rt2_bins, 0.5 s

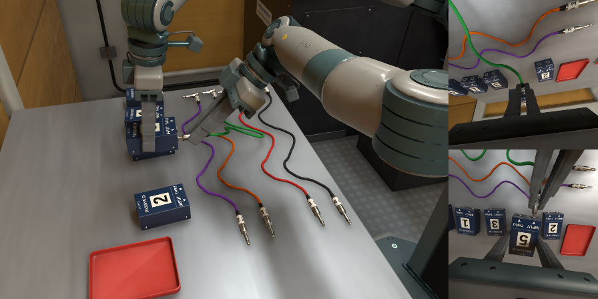R 742 -254 126, 12 -2 -99, 21 98 1, 65. L 654 -217 124, 66 -15 -73, 22 97 0, 11. Camera 838 403 610, -29 -72 -63, -93 38 0

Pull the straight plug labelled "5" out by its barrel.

0 128 128 128 128 128 128 147 110 132 128 128 128 128 255
